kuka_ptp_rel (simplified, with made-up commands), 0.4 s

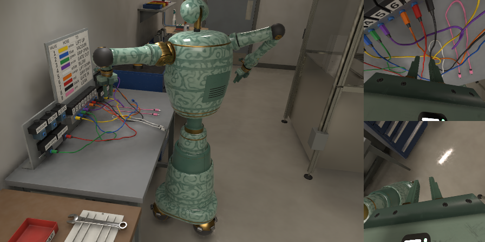R joints 64 145 -120 138 85 -14 -14, 105 -482 153, 49 0 -87, 1 -100 0, 26. L joints 43 98 -58 126 108 -85 64, 296 439 177, 2 1 -100, 14 -99 -1, 25. Torso joints 422. Base. Camera -1145 1042 827, 68 -56 -47, -61 -79 5

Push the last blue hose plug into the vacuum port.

R: PTP_REL {A1 -0.06, A2 0.00, A3 -0.02, A4 -0.02, A5 0.14, A6 0.11, A7 -0.21}
L: PTP_REL {A1 3.16, A2 -21.27, A3 3.99, A4 2.47, A5 -5.99, A6 -16.16, A7 15.67}
